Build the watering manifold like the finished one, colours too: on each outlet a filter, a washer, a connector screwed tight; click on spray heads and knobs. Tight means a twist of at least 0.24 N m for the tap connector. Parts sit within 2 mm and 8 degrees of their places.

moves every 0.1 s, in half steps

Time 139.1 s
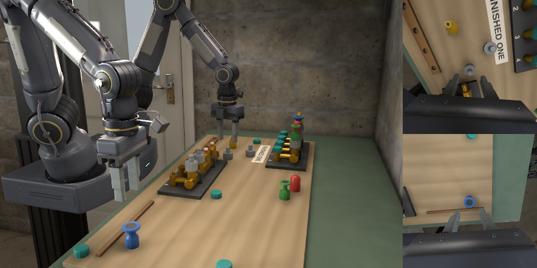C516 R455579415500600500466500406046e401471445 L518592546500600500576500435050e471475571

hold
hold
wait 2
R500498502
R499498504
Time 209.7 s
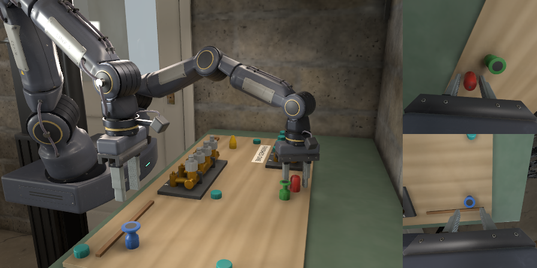C516 R455579415500600500466500406046e401471445 L560606477500600500400500498043e505523529

hold
L498498502500500500467
hold
L497496504
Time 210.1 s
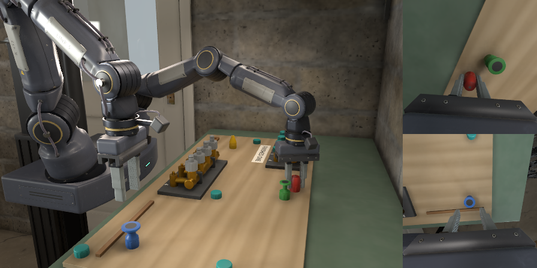C516 R455579415500600500466500406046e401471445 L560606477500600500400500498027e505523528

L493486505500496500500
L484474507500490500500
L461460513500478500500
L434450519500466500500
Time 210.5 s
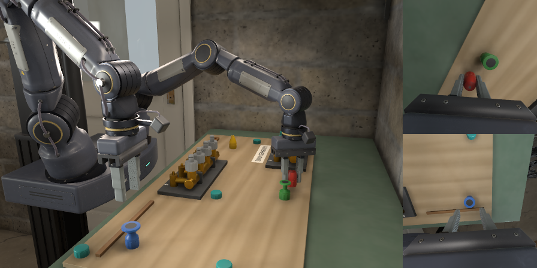C516 R455579415500600500466500406046e401471445 L556602479500600500401500489027e503516531

L417444524500458500500
L410448527500454502500
L408450528500454502500
L406452528500454500500
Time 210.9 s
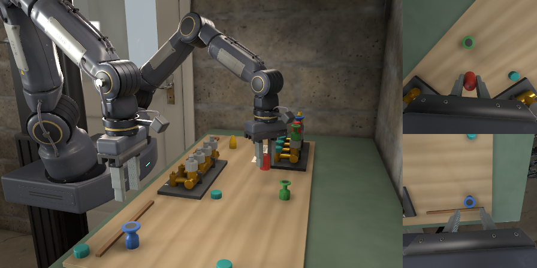C516 R455579415500600500466500406046e401471445 L537590484500600499410500457027e491496538

L406454528502452500500
L403454529502452502500
L405458530500452502500
L406460528500452502500
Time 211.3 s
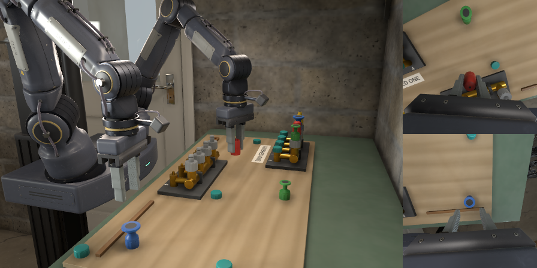C516 R455579415500600500466500406046e401471445 L516581490501600500431500428027e477481545

L410464527500456500500
L418470524502460500500
L433478521502466502500
L444484516500472502500
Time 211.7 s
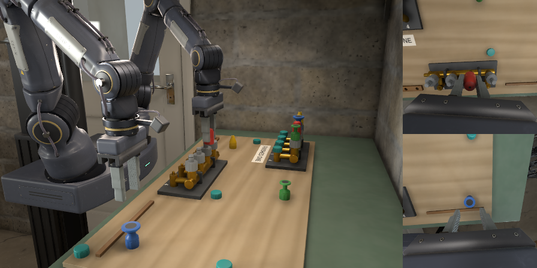C516 R455579415500600500466500406046e402471445 L499574495500600500456500410027e465474552

L459494513500482500500
L472504509500488500500
L487510506500492500500
L496510501
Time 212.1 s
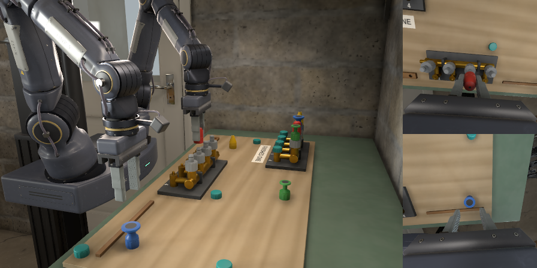C516 R455579415500600500466500406046e402471445 L492575497500600500466500406027e461472554

L498508502
L500504502
hold
hold
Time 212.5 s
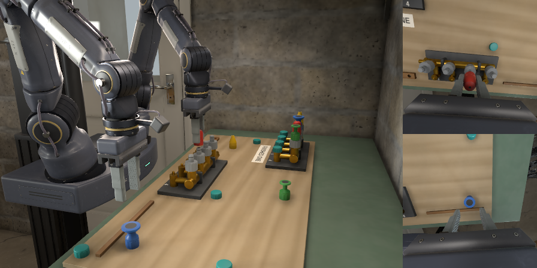C516 R455579415500600500466500406046e402471445 L492576496500600500466500406027e462472553

L498500502
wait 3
L500508500
L502516500
L500518502
